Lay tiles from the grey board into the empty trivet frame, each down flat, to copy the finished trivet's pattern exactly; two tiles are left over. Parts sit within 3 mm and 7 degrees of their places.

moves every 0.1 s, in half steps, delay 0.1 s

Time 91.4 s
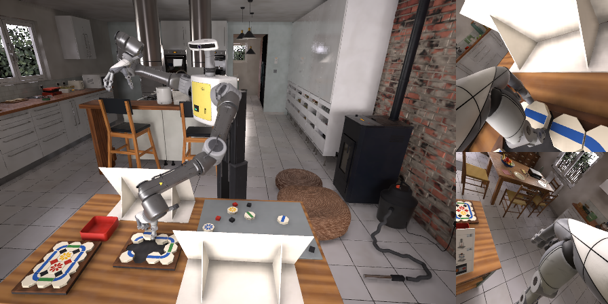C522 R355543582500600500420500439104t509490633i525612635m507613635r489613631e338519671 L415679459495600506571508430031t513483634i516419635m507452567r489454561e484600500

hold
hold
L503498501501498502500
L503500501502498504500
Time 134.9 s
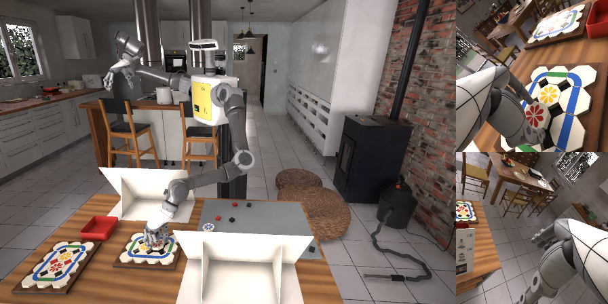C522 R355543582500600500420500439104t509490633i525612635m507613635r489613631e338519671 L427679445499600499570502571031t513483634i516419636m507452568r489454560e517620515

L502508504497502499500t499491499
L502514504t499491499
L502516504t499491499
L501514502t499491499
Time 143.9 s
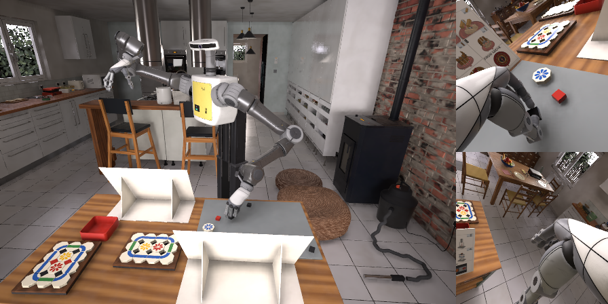C522 R355543582500600500420500439104t509490633i525612635m507613635r489613631e338519671 L500678490483598507558504581005t517465622i519434624m507453573r489456565e585604564

L423478438501504502500
L417488434501506502500t501490496m500500497r500499497
L417492434501506502500
L417494434501506502500t501490497m500499498r500499498
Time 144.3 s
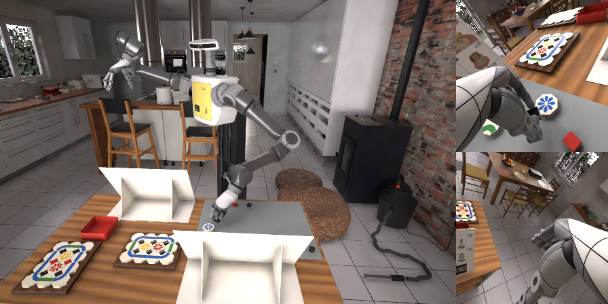C522 R355543581500600500420500439104t509490633i525612635m507613635r489613631e338519671 L483676476483598509561503579005t517465622i519434624m507453570r489455561e575608545

L417494434501506502500
L415494435501506502500
L415496435501504502500
L417496434501504502500
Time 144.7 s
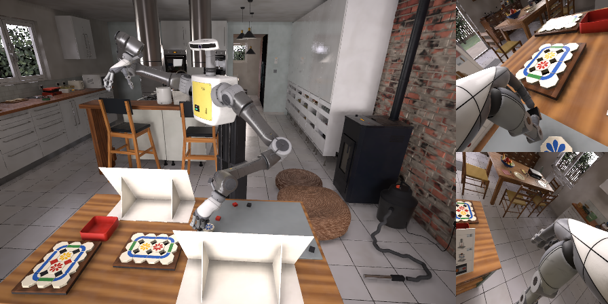C522 R355543582500600500420500439104t509490633i525612635m507613635r489613631e338519671 L464676461482598512564503576006t517465622i519434624m507452569r489454560e559611528

L417496434499506503500
L417496434499506503500
L418498438501504502500
L425502443501504502500
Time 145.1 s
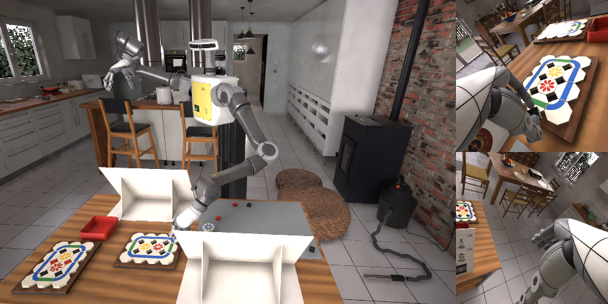C522 R355543582500600500420500439104t509490633i525612635m507613635r489613631e338519671 L446676447481597514568503574006t517465622i519434624m507452569r489454560e539611514

L435506452499504503500
L452510464
L469516479498502501500
L485514491
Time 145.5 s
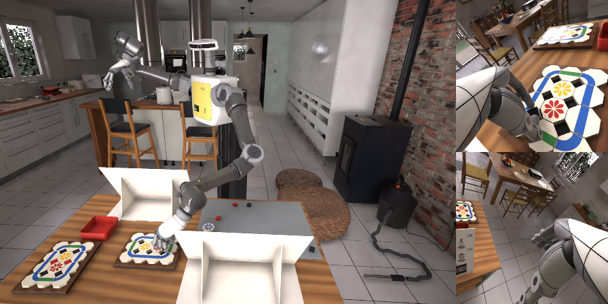C522 R355543582500600500420500439104t509490633i525612635m507613635r489613631e338519671 L435679438480597515569503572006t517465622i519434624m507452569r489454560e525611508

hold
L502500504
hold
hold
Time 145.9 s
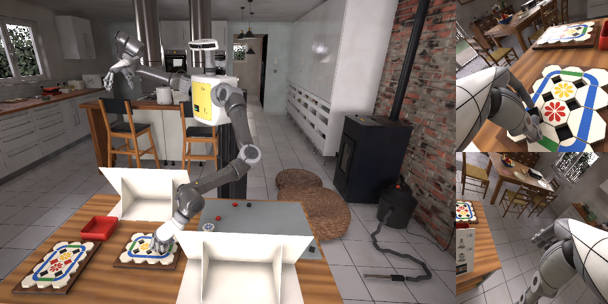C522 R355543582500600500420500439104t509490633i525612635m507613635r489613631e338519671 L434680438480597514570504572006t517465622i519434624m507452569r489454560e524612508

hold
L497500503495500493500
L497500503492498491500
L498502505492498492500
L500504504
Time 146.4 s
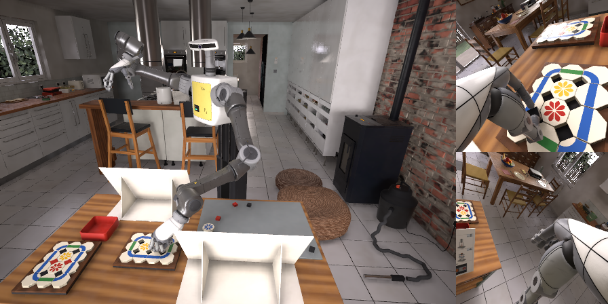C522 R355543582500600500420500439104t509490633i525612635m507613635r489613631e338519671 L434680438484598511569503572006t517465622i519434624m507452569r489454560e523613509

L502508504
L501512502
L501512502
L499508503
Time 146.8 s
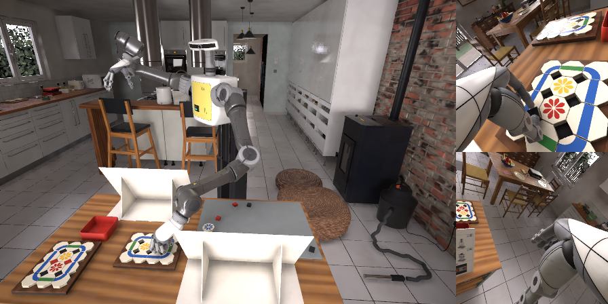C522 R355543582500600500420500439104t509490633i525612635m507613635r489613631e338519671 L434683438485598510569503572006t517465622i519434624m507452569r489454560e522614510

hold
hold
hold
Lt501495499i501505498
